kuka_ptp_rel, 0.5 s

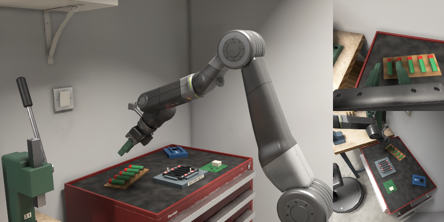R joints -2 31 78 22 30 149, 705 0 142, 66 21 -72, 30 -95 0, 33. Torso joints 477. Base. Camera -187 872 492, 61 -77 -17, -79 -62 -3

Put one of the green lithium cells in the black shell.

PTP_REL {A1 0.02, A2 0.39, A3 0.52, A4 0.60, A5 -0.84, A6 -0.71}
SET_torso({t1 -43.8})
